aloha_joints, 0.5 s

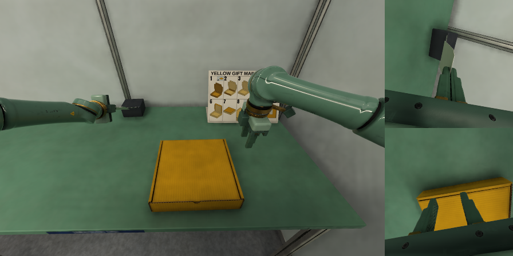R joints 99 36 -83 91 121 -114 -1, 563 -189 179, 11 -1 -99, -99 -4 -11, 42. L joints 113 36 -136 66 31 -23 -160, 785 372 178, 90 7 -43, 43 3 90, 0. Torso joints 279. Base. Head 0 38. Camera 177 0 527, 79 0 -61, 0 -100 0
[1.970, 0.634, -2.377, 1.144, 0.533, -0.399, -2.801, 0.00, 1.726, 0.635, -1.454, 1.587, 2.121, -1.983, -0.012, 0.38, 0.279, 0.000, 0.000, 0.000, 0.000, 0.658]

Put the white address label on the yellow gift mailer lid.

[2.056, 0.721, -2.332, 1.514, 0.551, -0.721, -2.681, 0.00, 1.723, 0.581, -1.459, 1.543, 2.111, -1.977, -0.005, 0.31, 0.279, 0.000, 0.000, 0.000, 0.000, 0.659]
